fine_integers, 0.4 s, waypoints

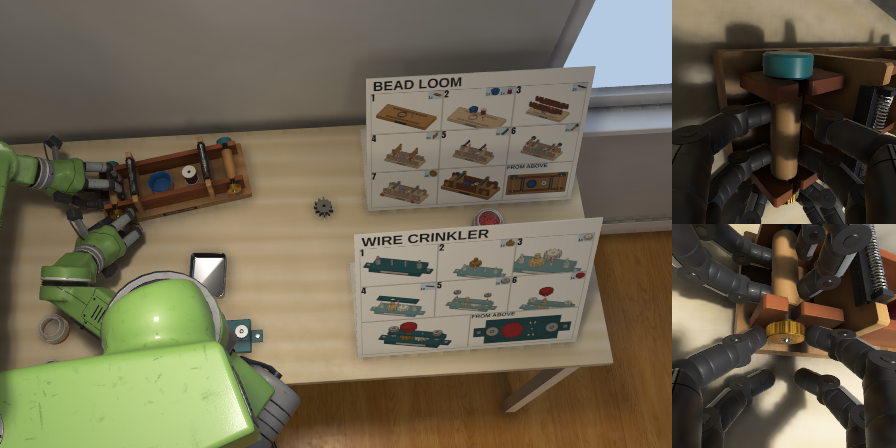R 503 -131 35, 60 -41 -69, -15 -90 40, 25, tips 18 -19 146, 18 22 147, -18 15 146, -18 -15 146. L 575 -138 46, -11 -61 -78, -14 -77 62, 16, tips 18 17 145, 18 -15 145, -18 -15 145, -18 16 145. Base. Camera -194 -292 1469, 34 -15 -93, -40 -91 0
50291,-13060,3453,25456,-154,9032,2496,1833,-1881,14633,1842,2215,14661,-1842,1506,14557,-1842,-1513,14561,57529,-13840,4623,24597,-2212,-760,1552,1846,1677,14545,1842,-1475,14529,-1842,-1486,14536,-1842,1646,14538,0,0,0

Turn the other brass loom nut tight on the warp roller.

50265,-13150,3670,23939,641,8211,626,1834,-476,14052,1842,86,13842,-1842,-455,13735,-1842,444,13738,57431,-13845,4218,25176,-2260,-718,67,1849,-327,13616,1842,1193,13220,-1842,1209,13211,-1842,-1505,12901,-1,23,3
